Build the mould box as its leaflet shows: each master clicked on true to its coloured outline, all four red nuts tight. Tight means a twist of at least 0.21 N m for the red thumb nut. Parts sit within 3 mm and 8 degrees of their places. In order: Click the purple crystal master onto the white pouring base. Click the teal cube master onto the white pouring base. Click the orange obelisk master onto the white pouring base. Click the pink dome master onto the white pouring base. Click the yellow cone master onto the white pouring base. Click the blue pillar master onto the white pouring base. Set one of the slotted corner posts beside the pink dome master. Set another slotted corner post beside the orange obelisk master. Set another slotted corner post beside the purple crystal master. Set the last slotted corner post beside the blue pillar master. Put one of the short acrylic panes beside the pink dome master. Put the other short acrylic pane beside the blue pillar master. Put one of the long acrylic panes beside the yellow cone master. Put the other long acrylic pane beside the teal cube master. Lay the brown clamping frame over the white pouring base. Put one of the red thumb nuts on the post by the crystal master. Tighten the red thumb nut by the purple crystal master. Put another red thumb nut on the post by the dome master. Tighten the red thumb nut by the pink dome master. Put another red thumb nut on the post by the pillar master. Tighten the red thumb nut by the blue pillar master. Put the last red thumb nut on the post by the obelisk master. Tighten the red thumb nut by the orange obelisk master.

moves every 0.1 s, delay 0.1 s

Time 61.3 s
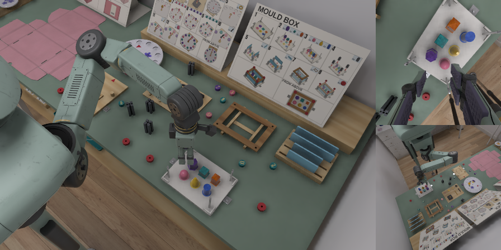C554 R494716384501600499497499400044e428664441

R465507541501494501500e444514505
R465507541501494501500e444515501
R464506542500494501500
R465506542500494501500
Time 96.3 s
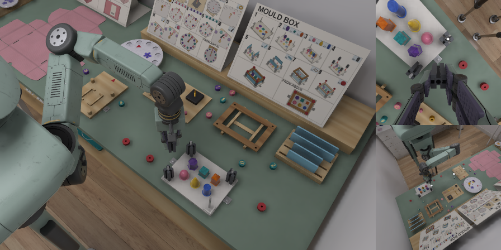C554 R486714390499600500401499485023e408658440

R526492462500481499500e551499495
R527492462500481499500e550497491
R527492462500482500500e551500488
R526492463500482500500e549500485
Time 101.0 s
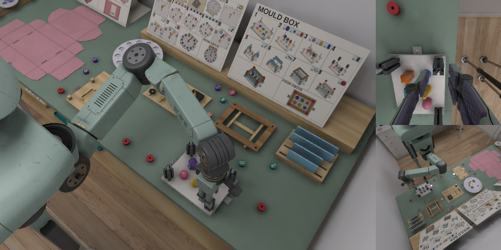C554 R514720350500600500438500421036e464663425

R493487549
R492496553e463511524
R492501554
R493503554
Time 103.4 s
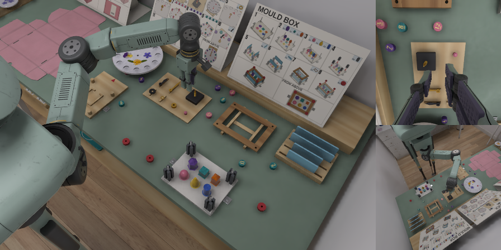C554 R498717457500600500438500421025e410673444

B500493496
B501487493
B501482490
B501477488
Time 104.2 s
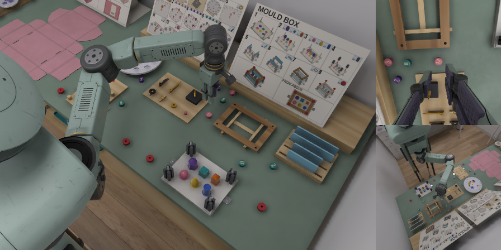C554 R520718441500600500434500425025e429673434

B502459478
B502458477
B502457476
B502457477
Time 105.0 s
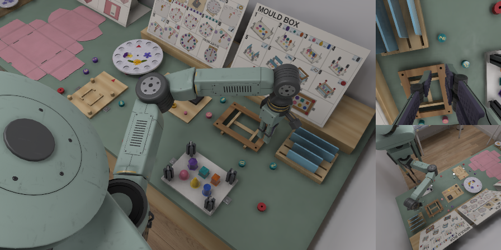C554 R565717399500600500424500435025e474673405

B502465481
B502469483
B502474486
B501478488
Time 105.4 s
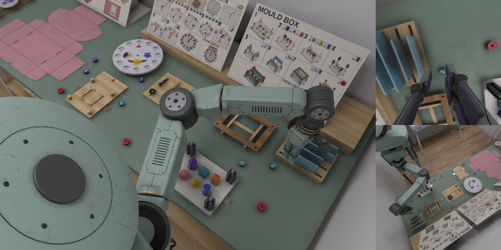C554 R581717380500600500421500439025e491673391

B501483491
B501487493
B501493496
hold
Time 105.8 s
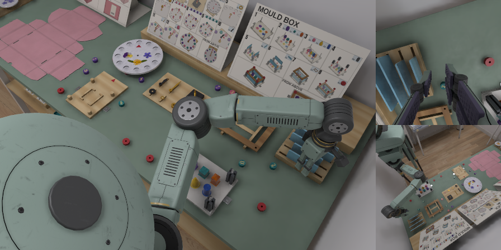C554 R589717371500600500419500441025e500673383

hold
R504507515500492500496
R509513530500485500500
R511517537500482500500
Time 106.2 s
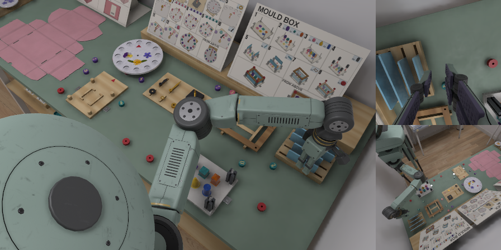C554 R590719375500600500424500435025e501674383

R511515535500483500500
R507509521501490500500
hold
R500500500501499499500
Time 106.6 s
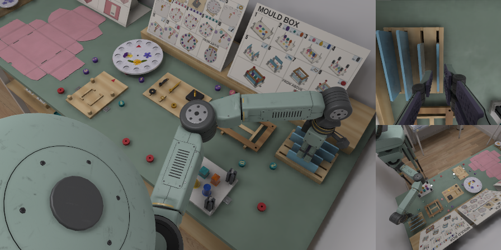C554 R594724387499600499438499422021e505676382

hold
hold
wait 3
R501500499
hold
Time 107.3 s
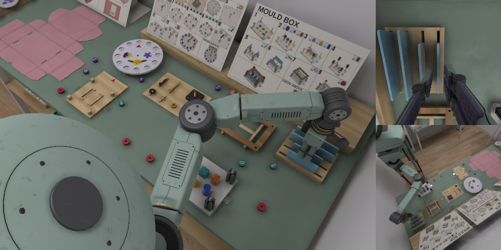C554 R593724387500600500438500421021e504676382

hold
hold
R500509501
R500517501
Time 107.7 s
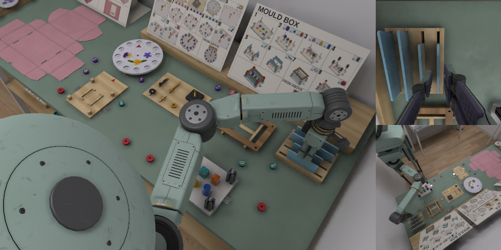C554 R594724387500600500438500421021e504676382

R499521501
R499519500
R500516500
R500512500
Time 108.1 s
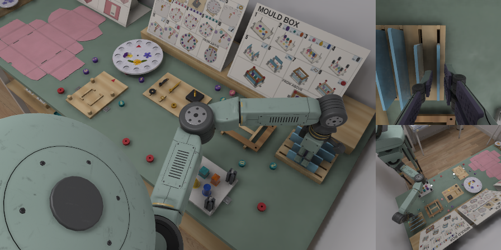C554 R594732387500600500438500421021e504680383

R500505500
hold
R500500500
R500500500500500500480
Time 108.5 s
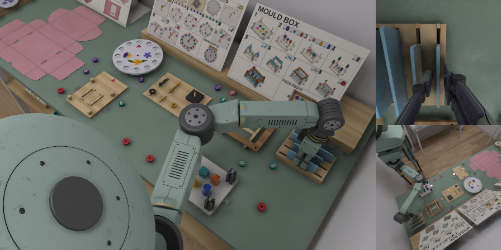C554 R594735387500600500438500421020e503681383

hold
hold
hold
hold
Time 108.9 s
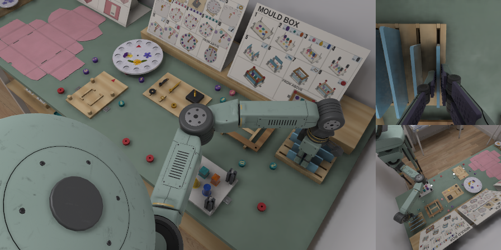C554 R594735387500600500438500421005e503681383

hold
hold
hold
hold
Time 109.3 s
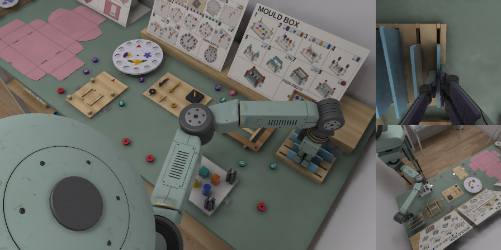C554 R594735387500600500438500421004e503681383

hold
R500488500
R500475500
R500469500
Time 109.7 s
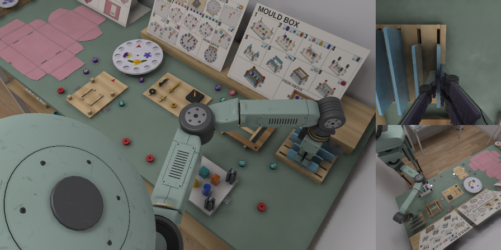C554 R594732387500600500438500421004e503681383

R500470500
R500472500
R498472500500499500500
R485473500500492500500
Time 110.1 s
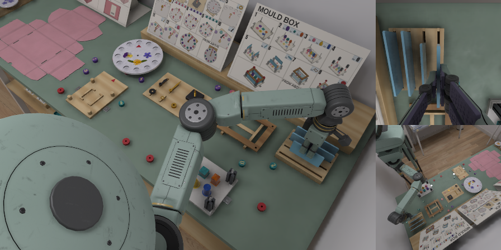C554 R593719387500600500438500421004e504674382

R470476500500485500500
R460483501500482500500
R456490501499481501500
R454495500499480501500
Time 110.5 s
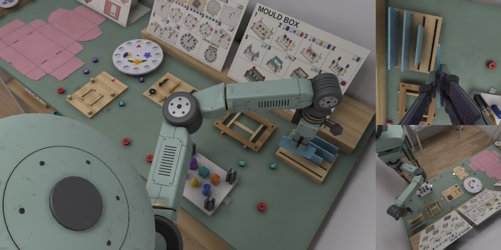C554 R581710387501600501456501410004e494668383

R454497500499480501500
R454498500499481501500
R454498501499481501500e456501498
R454497501499481501500
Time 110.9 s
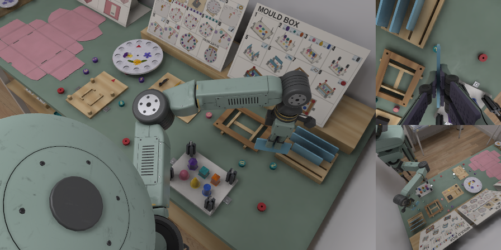C554 R561709387501600500483501401004e475667384

R454497500499480500500
R454497500500480500500
R454498500500481501500
R455498500499481501500
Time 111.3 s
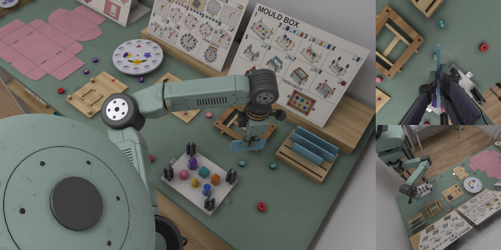C554 R541707387501600501512501401004e455666380

R455498500499481501500
R455497500499481500500
R455497500500481500500e459491474
R455497501500481501500e460483468
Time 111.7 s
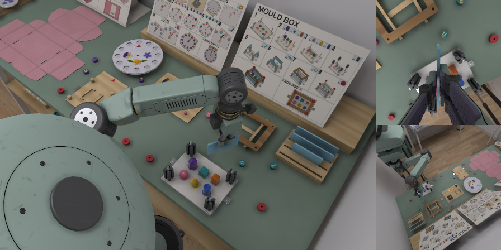C554 R522706387501600500540500408004e437666373

R454497500499481501500e462487467
R455499500499481500500
R455501501500480500500
R458508501500481501500
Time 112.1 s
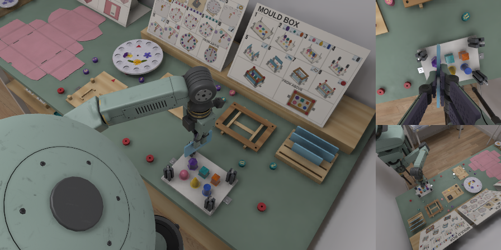C554 R503706387501600500564500423004e420662359

R463516500500483501500
R477523500500489501500
R492524500
R500518500
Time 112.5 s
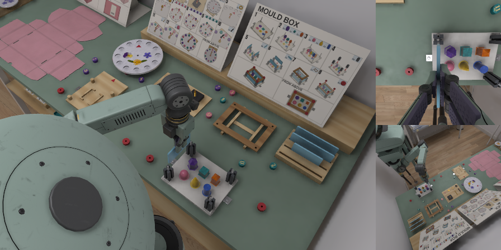C554 R490713387500600500578500438004e410665348

R501510500500500500500
hold
hold
R500500500
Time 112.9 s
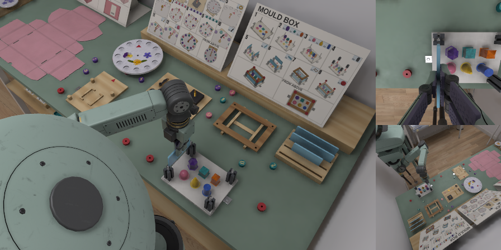C554 R490717387500600500578500438004e409667349

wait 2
R501503500
R501506500
R501508500
R500507500
R500505500
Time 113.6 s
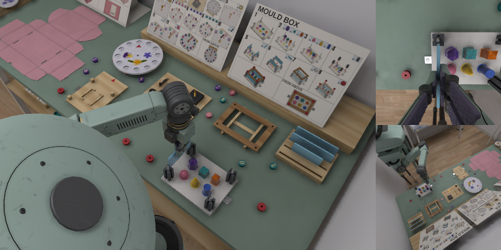C554 R490719387500600500578500438004e409668349

hold
hold
hold
R500512501
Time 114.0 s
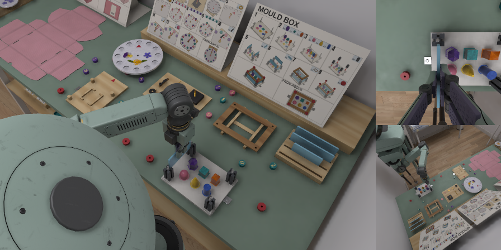C554 R490721387500600500578500438004e409669349

R500524501
R500527500
R500523499
R500517499
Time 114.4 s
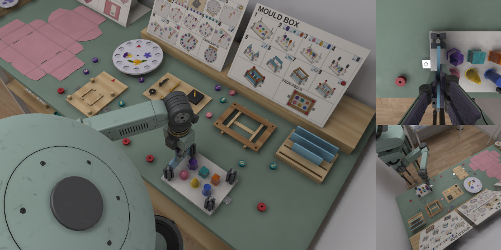C554 R490730387500600500578500438004e408672350

R500511500
hold
R500501500
hold
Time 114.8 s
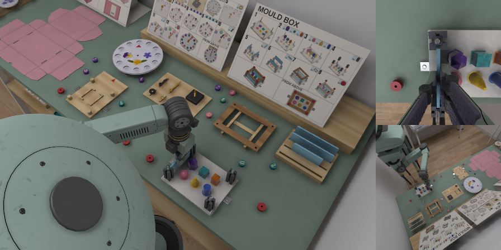C554 R490734387500600500579500438004e408675350

hold
R500501500500499500511
hold
hold
hold
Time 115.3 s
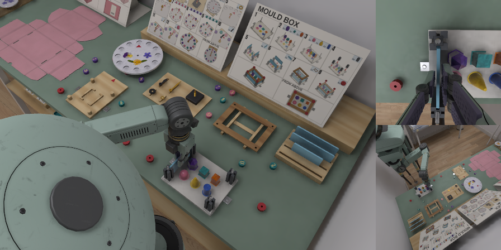C554 R490734387500600500579500439015e408675350

hold
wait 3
R500487500
R500475500
R500474500
